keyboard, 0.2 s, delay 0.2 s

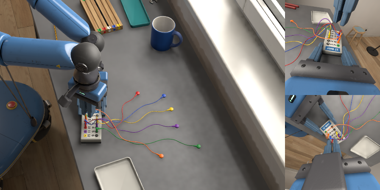R -91 1110 786, 0 100 -1, 90 0 -44, 9. L -86 1184 834, 4 39 -92, -100 0 -4, 60. Camera 1205, 5 79 61, 100 -6 0

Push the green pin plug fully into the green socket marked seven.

R> d6 f2 s15 k4 q1 j2 L> x10
